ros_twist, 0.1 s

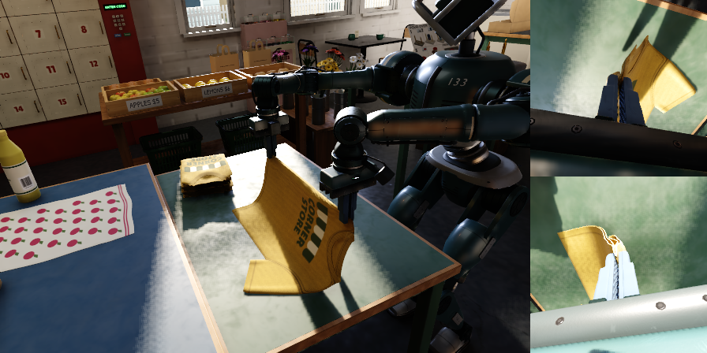R 558 -202 174, 0 0 -100, -100 0 0, 4. L 564 184 172, 0 0 -100, 100 0 0, 5. Base. Camera 966 688 618, -35 -81 -47, -90 43 -7

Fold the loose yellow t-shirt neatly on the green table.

right_twist: {linear: {x: 0.009, y: 0.001, z: 0.014}, angular: {x: 0.00, y: 0.00, z: 0.00}}
right_gripper: {position: 0.000}
left_twist: {linear: {x: 0.006, y: -0.001, z: 0.009}, angular: {x: 0.00, y: 0.00, z: 0.00}}
left_gripper: {position: 0.006}
cmd_vel: {linear: {x: 0.000, y: 0.000}, angular: {z: 0.00}}
